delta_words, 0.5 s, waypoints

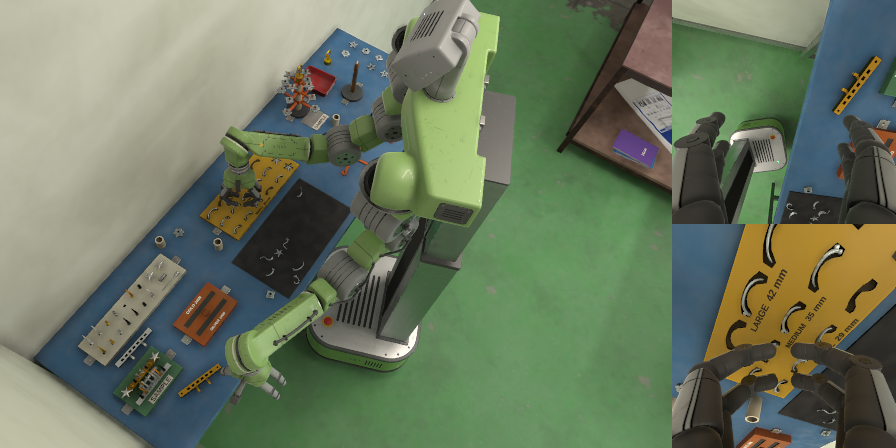R -171 1469 843, 0 98 -19, 100 0 0, 13, tips 18 -15 131, 18 15 130, -18 15 131, -18 -15 131. L -90 1377 284, 0 100 0, -93 0 38, 126, tips 18 74 147, 18 -74 147, -18 -74 147, -18 74 147. Base. Camera 1505, 8 88 47, 100 -9 0

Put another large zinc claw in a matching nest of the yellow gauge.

R right 100 near 90 ccw 54 open 1t500500500i500500500m500500500r500500500 L right 0 B500500500
